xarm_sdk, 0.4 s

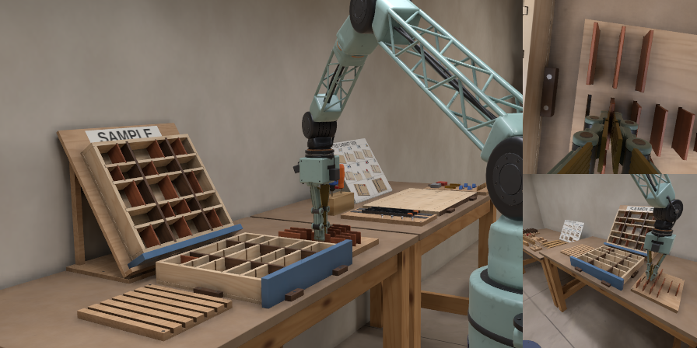R 772 -538 56, 0 0 -100, 3 -100 0, 4. Camera -177 1108 477, 58 -81 -12, -82 -58 -2
arm.set_servo_cartesian([771.5, -537.7, 56.4, -179.9, 0.2, 1.5])
arm.set_gripper_position(21)

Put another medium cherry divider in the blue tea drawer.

arm.set_servo_cartesian([771.6, -537.8, 60.4, -180.0, 0.1, 1.5])
arm.set_gripper_position(0)
